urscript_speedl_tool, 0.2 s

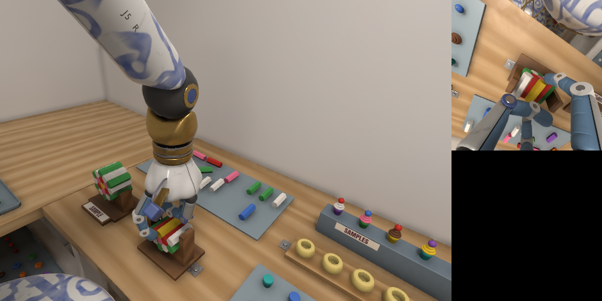R -67 354 347, 0 100 0, -79 0 61, 58, tips 0 29 102, 36 21 146, -36 21 146. Base. Camera 1252, 3 48 88, 100 -7 0

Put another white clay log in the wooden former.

speedl(in_tool([-0.014, 0.005, -0.099, 0.00, 0.00, 0.00]), a=5)
rq_move(150)
set_thumb([0.000, 0.000, 0.000])
set_index([0.000, 0.000, 0.000])
set_middle([0.000, 0.000, 0.000])
set_base([0.000, 0.000, 0.00])
